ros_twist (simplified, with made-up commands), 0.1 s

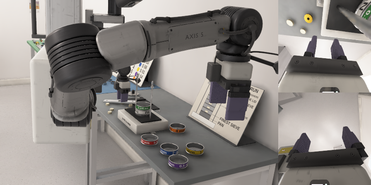R 386 -470 483, 0 0 -100, 0 -100 0, 94. L 248 647 121, 0 0 -100, 30 -95 1, 43. Base. Camera 107 -1139 721, 12 95 -30, 99 -11 5

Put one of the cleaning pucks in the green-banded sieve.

right_twist: {linear: {x: 0.000, y: 0.000, z: 0.000}, angular: {x: 0.00, y: 0.00, z: 0.00}}
right_gripper: {position: 0.094}
left_twist: {linear: {x: 0.052, y: 0.213, z: -0.086}, angular: {x: 0.01, y: 0.03, z: 0.09}}
left_gripper: {position: 0.040}
cmd_vel: {linear: {x: 0.000, y: 0.000}, angular: {z: 0.00}}
